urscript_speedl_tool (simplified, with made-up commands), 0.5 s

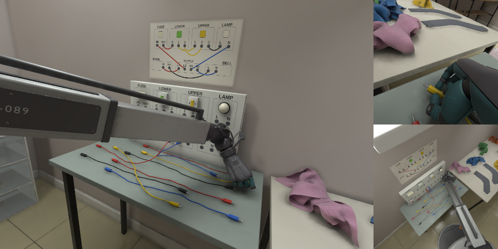R 269 399 568, 43 88 18, 24 8 -97, 0, tips 17 36 104, 19 60 104, 7 32 72, -8 29 66, -17 31 57. Base. Camera 1191, 2 29 96, 100 -8 0

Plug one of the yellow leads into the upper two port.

speedl(in_tool([0.012, 0.002, -0.190, 0.20, -0.02, -0.28]), a=5)
rq_move(254)
set_thumb([0.000, 0.000, 0.000])
set_index([0.002, -0.002, 0.001])
set_middle([0.000, 0.002, 0.003])
set_ring([0.000, 0.000, 0.000])
set_little([-0.001, 0.000, 0.006])
set_base([0.000, 0.000, 0.000])
